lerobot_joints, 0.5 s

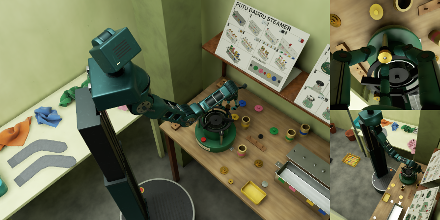R joints -17 31 73 31 -77 130, 553 206 200, 0 0 -100, -38 -92 0, 39, tips 0 -28 153, 24 14 152, -24 14 152. Torso joints 845. Base. Camera 111 -838 1648, 5 61 -79, 97 -22 -11
{"j1.pos": -17.4, "j2.pos": 30.8, "j3.pos": 72.7, "j4.pos": 30.6, "j5.pos": -77.2, "j6.pos": 130.0, "grip.pos": 27, "thumb_x.pos": 0.0, "thumb_y.pos": -28.4, "thumb_z.pos": 152.8, "index_x.pos": 24.2, "index_y.pos": 14.0, "index_z.pos": 152.5, "middle_x.pos": -23.9, "middle_y.pos": 13.8, "middle_z.pos": 152.4, "t1.pos": 845.0, "forward.pos": 0.0, "left.pos": 0.0, "turn_left.pos": 0.0}

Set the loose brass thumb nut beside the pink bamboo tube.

{"j1.pos": -17.4, "j2.pos": 30.8, "j3.pos": 72.7, "j4.pos": 30.6, "j5.pos": -77.2, "j6.pos": 130.0, "grip.pos": 13, "thumb_x.pos": 0.0, "thumb_y.pos": -16.9, "thumb_z.pos": 149.9, "index_x.pos": 12.4, "index_y.pos": 7.1, "index_z.pos": 148.7, "middle_x.pos": -12.0, "middle_y.pos": 6.9, "middle_z.pos": 148.6, "t1.pos": 845.0, "forward.pos": 0.0, "left.pos": 0.0, "turn_left.pos": 0.0}
